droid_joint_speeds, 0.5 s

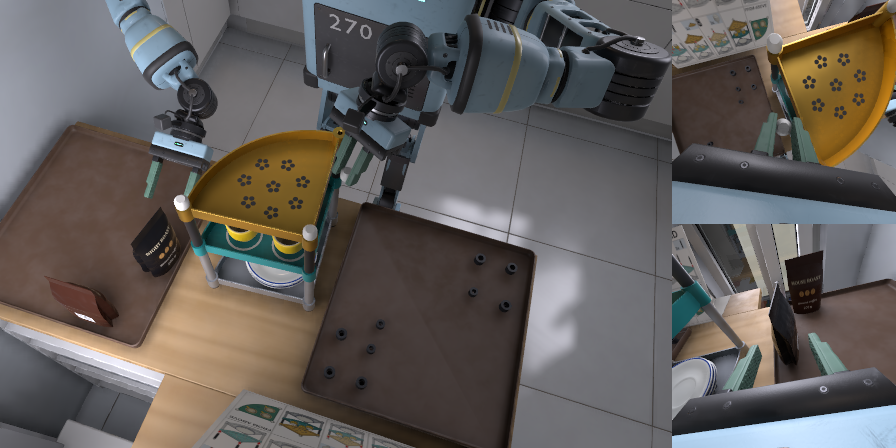R joints 78 63 -102 122 -6 -55 96, 505 -272 999, 90 8 -42, 9 -100 1, 66. L joints 124 32 -96 108 95 -76 53, 453 76 1226, 39 -16 -91, -42 -91 -2, 20. Torso joints 520. Base. Camera 912 201 1931, -46 -13 -88, -37 93 5

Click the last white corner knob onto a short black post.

[0.01, 0.00, 0.00, 0.00, 0.00, 0.00, 0.00, 0.40, 0.07, -0.02, 0.19, 0.38, 0.16, 0.04, -0.06, 1.00, -0.001, 0.000, 0.000, 0.000]
